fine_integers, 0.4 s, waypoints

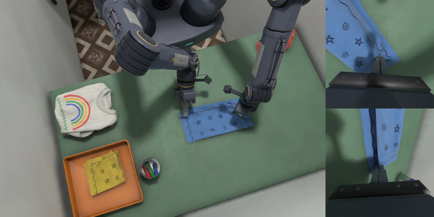R 457 -46 21, 68 -19 -70, 72 1 70, 2. L 502 173 15, 0 0 -100, -68 74 1, 2. Base. Camera 653 -196 984, -24 7 -97, 29 96 0
45742,-4614,2074,17687,16470,5265,183,50223,17262,1545,11386,-29240,-67,211,0,0,0

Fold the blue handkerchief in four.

45736,-4584,1955,17689,16468,5265,291,50337,17144,1214,11383,-29253,-59,314,-1,3,0
